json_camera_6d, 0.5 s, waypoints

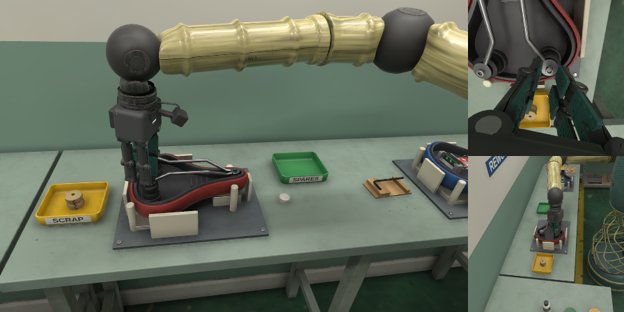R -182 29 627, -12 82 56, -20 53 -82, 21. Camera 511, 5 -83 -56
{"arm": {"position": [-0.182, 0.029, 0.627], "rotation": [0.973, 0.209, -0.099, -0.198, 0.533, -0.823], "gripper": 0.021}}

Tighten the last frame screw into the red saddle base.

{"arm": {"position": [-0.181, 0.028, 0.631], "rotation": [0.886, 0.339, -0.315, -0.450, 0.470, -0.759], "gripper": 0.000}}
